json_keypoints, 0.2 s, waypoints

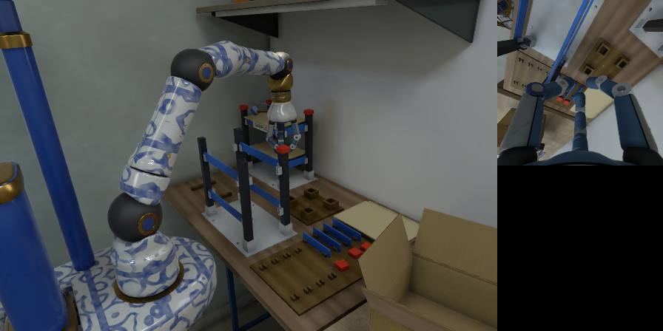R 561 138 256, -1 -2 -100, 100 3 -2, 22, tips 0 -19 147, 16 10 146, -16 10 146. Base. Camera -59 -692 649, 47 79 -40, 84 -53 -7
{"arm": {"points": [562.3, 140.2, 376.3, 539.7, 137.4, 256.7, 581.5, 138.7, 256.1], "thumb": [0.0, -19.1, 146.6], "index": [16.3, 9.8, 146.3], "middle": [-16.0, 9.6, 146.3]}, "base": [0.0, 0.0, 0.000]}

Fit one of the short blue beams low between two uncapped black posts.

{"arm": {"points": [599.7, 98.7, 348.1, 578.4, 96.3, 228.2, 620.4, 97.3, 228.0], "index": [16.4, 9.8, 146.3], "middle": [-15.3, 9.1, 146.5]}, "base": [-0.1, 0.0, 0.000]}
